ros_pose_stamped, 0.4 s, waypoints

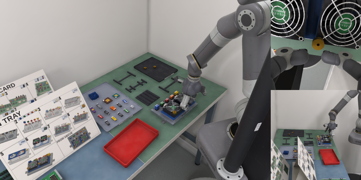R 380 83 70, 0 0 -100, 58 -82 0, 19, tips 0 -24 157, 30 124 157, 0 19 159, -30 125 157. Base. Camera -386 576 885, 75 -19 -63, -27 -96 -3
pose: {position: {x: 0.3801, y: 0.0825, z: 0.0704}, orientation: {x: -0.953, y: -0.304, z: -0.002, w: 0.001}}
gripper: {position: 0.0193}
thumb: {thumb_x: 0.0000, thumb_y: -0.0236, thumb_z: 0.1575}
index: {index_x: 0.0303, index_y: 0.1244, index_z: 0.1571}
middle: {middle_x: 0.0000, middle_y: 0.0190, middle_z: 0.1594}
ring: {ring_x: -0.0303, ring_y: 0.1246, ring_z: 0.1569}
base: {forward: 0.0000, left: 0.0000, turn_left: 0.000}

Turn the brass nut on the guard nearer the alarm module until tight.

pose: {position: {x: 0.3973, y: 0.0905, z: 0.0676}, orientation: {x: -0.953, y: -0.304, z: -0.001, w: -0.001}}
gripper: {position: 0.0108}
thumb: {thumb_x: 0.0000, thumb_y: -0.0176, thumb_z: 0.1574}
index: {index_x: 0.0303, index_y: 0.1243, index_z: 0.1577}
middle: {middle_x: 0.0000, middle_y: 0.0164, middle_z: 0.1601}
base: {forward: 0.0002, left: 0.0000, turn_left: -0.001}
